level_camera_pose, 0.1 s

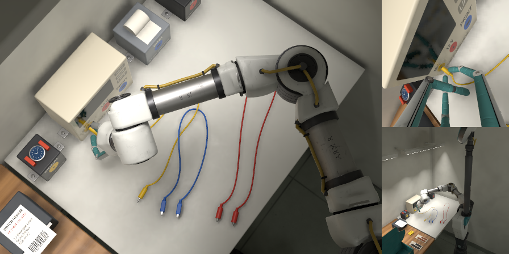R -241 1365 392, -43 84 33, 66 54 -51, 43, tips 0 54 154, 13 8 200, -13 8 200. Base. Camera 2263, 0 96 28, 100 0 0
R440841348457584533566554449043t500500500i500500500m500500500 B500500500

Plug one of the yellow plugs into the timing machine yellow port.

R442843346459586531568552448043t500499500
